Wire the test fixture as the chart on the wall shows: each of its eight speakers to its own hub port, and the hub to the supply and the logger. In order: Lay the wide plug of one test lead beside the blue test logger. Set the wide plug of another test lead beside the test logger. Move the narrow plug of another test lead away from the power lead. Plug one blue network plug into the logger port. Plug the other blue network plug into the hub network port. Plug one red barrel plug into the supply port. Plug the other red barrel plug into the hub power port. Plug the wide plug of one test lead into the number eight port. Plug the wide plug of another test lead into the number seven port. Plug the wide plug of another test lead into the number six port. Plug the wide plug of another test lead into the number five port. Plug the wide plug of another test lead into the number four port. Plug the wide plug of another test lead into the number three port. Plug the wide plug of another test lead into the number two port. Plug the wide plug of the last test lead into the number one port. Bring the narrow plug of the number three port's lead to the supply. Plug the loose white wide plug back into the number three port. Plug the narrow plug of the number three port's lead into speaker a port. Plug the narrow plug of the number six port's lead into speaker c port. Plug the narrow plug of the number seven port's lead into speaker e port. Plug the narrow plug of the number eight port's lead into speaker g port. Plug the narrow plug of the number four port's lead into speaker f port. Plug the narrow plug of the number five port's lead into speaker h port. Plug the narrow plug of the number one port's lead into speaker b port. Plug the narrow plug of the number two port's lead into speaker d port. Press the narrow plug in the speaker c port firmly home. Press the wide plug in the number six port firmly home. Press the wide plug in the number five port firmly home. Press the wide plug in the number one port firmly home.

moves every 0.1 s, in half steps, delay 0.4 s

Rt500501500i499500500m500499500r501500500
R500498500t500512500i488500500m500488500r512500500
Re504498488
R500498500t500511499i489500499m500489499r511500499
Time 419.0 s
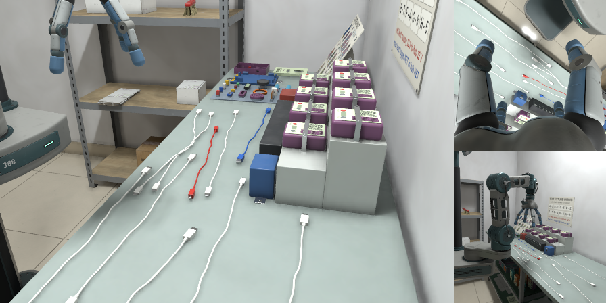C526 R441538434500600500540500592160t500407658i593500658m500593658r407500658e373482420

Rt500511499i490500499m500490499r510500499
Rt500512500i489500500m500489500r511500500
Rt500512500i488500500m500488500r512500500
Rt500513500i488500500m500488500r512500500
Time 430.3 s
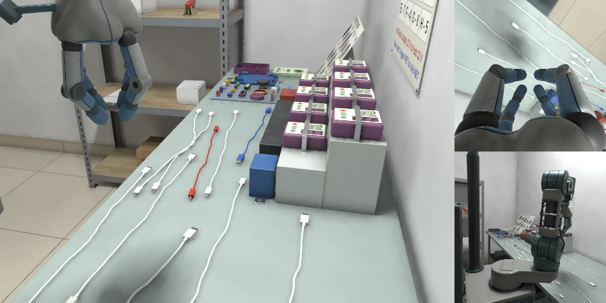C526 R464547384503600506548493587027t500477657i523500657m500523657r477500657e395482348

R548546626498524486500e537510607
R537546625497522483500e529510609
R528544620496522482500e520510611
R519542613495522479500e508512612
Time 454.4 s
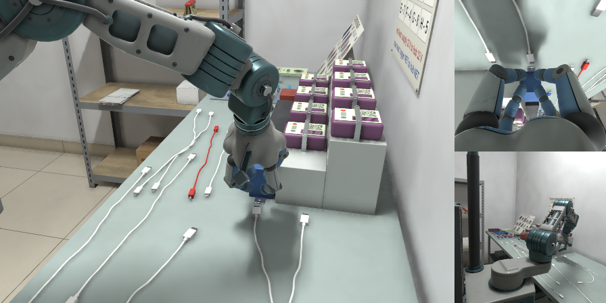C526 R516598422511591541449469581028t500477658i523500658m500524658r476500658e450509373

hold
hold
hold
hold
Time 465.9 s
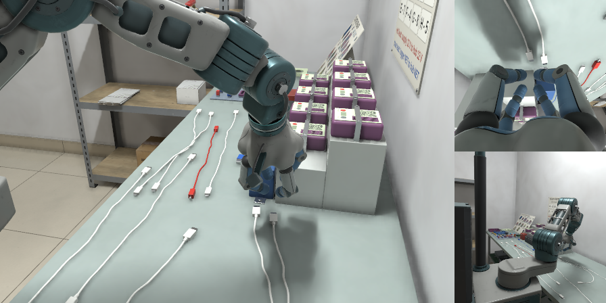C526 R523595416517590539460470586026t500478658i522500657m500523657r478500657e452503369

R473500509499540502500
R473500509499538502500
R473500509498538499500
R471500508498538499500
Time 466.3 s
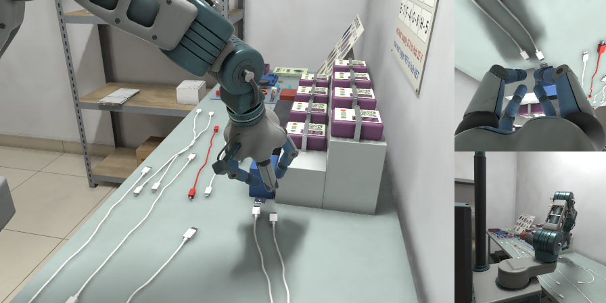C526 R519593417526590535482469593026t500478658i522500657m500523657r478500657e445497372

R471500508500538500500
R474500507499540502500
R473500509499540502500
R472500510498538499500
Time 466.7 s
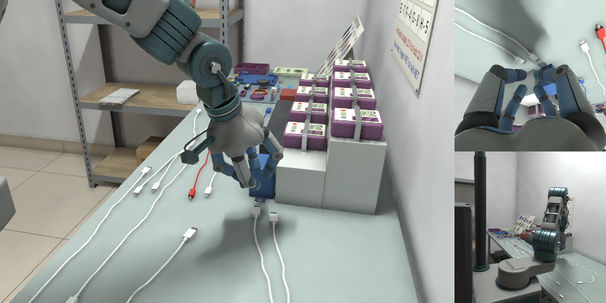C526 R513593418535590524513469594026t500478658i522500657m500523657r478500657e436491377

R473500509498538499500
R474500507500538500500
R473500509499540502500
R473500509499540502500
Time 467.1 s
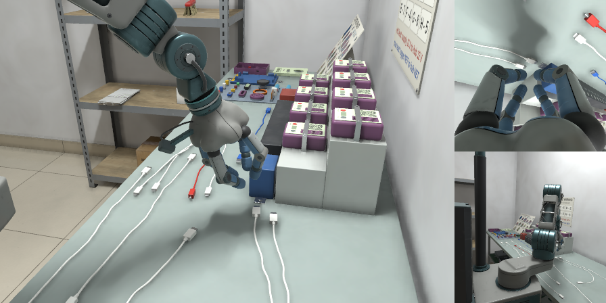C526 R507593420540590513540469586026t500478658i522500657m500523657r478500657e431489383

R473500509498538499500
R474500507498538499500
R473500509500540500500
R475500510500540500500
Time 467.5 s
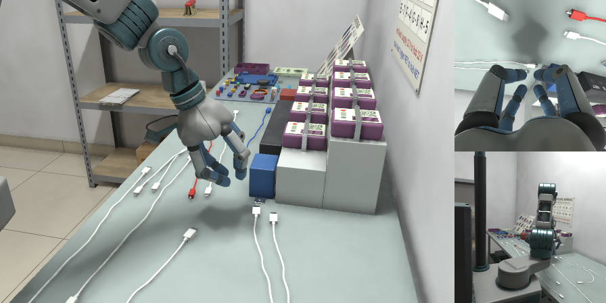C526 R501593421542591501563470571026t500478658i522500657m500523657r478500657e428488390

R477500511500538500500
R479500510500538500500
R485500512499538502500
R494500517499538502500
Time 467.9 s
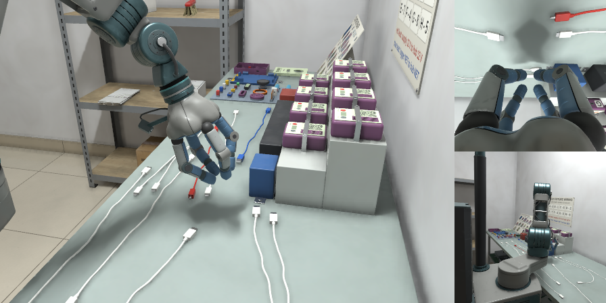C526 R496593422541590489581469550026t500478658i522500657m500523657r478500657e426488397

R505502521498540499500
R513502522498540499500
R515500523500538500500
R515500523500538500500
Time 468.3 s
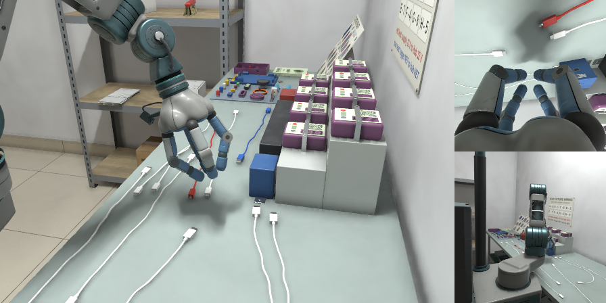C526 R492593424537591479591470529026t500478658i522500657m500523657r478500657e425489403

R515500523500538500500
R514500525500538500500
R514500525498538499500
R512502524498538499500
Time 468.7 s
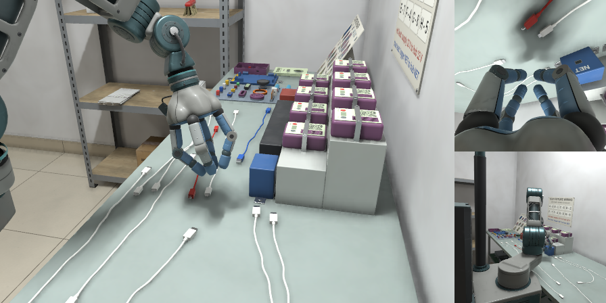C526 R494593429528591468595470498026t500478658i522500657m500523657r478500657e431496416

R503510524500538500500
R494516521500538500500
R485520521498538499500
R477524524498538499500
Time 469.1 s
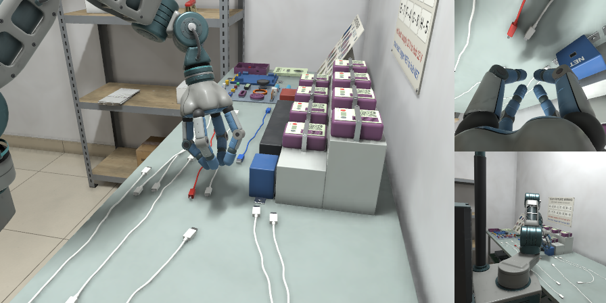C526 R496593434519591462592470474026t500478658i522500657m500523657r478500657e435503423

R475526523500538500500
R477524518500534500500
R482518513500526500500
R487512509500516500500e499530524
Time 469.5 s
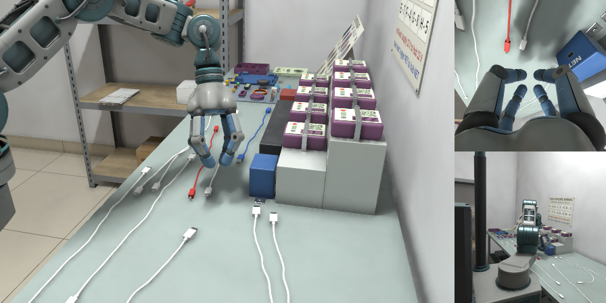C526 R494596439506590458579470446026t500478658i522500657m500523657r478500657e439516435

R492506503500508500500e498520517
hold
hold
hold
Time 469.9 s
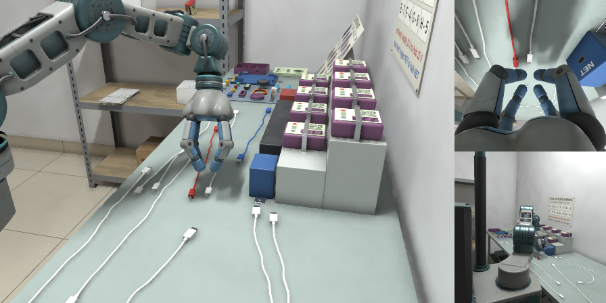C526 R490601443496591458565470430026t500478658i522500657m500523657r478500657e440524441

hold
hold
hold
R501506498
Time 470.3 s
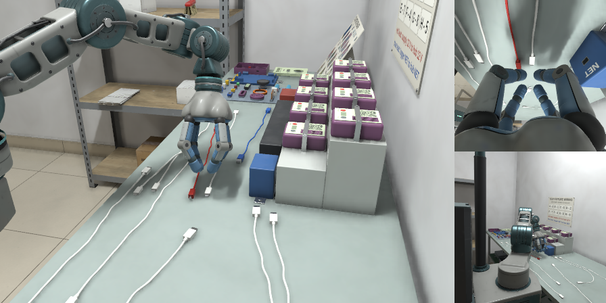C526 R489601443495591458563470428026t500478658i522500657m500523657r478500657e440525442

R501516498501500503500
R502526496500502504500e513518491
R505532496502502505500e521524490
R506534496e519520489
R506532501501500503500e506504501
R504524502501500503500
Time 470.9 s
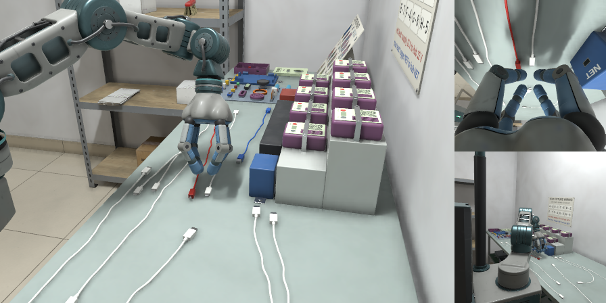C526 R489604443494591458563471428026t500478658i522500657m500523657r478500657e441527441

R503514504
R504508500
R502504501
hold
